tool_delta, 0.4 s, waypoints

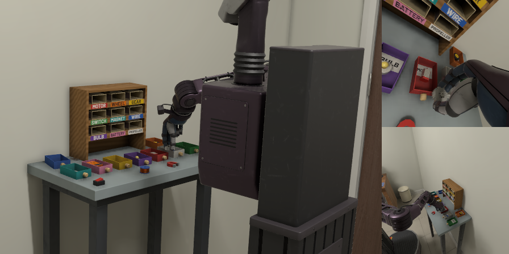R -47 400 1657, 0 100 0, -36 0 93, 23, tips 13 20 104, 20 55 106, 6 56 105, -8 34 49, -18 33 45. Base. Camera 1297, 1 20 98, 100 -5 0

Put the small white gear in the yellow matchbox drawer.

R608479504500501493485t501509498i499495498m500496499r500501498l500501499 B500500500
